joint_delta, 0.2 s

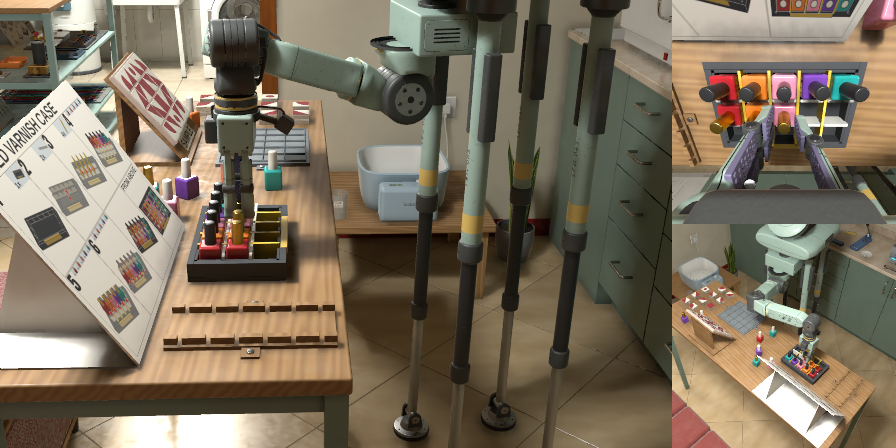R joints -4 108 -82 80 -73 101 -82, 612 412 83, 0 1 -100, -19 -98 -1, 27. Torso joints 573. Base. Camera 737 1594 562, -21 -89 -40, -97 23 1

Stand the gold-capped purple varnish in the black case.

R498519513479514521494500
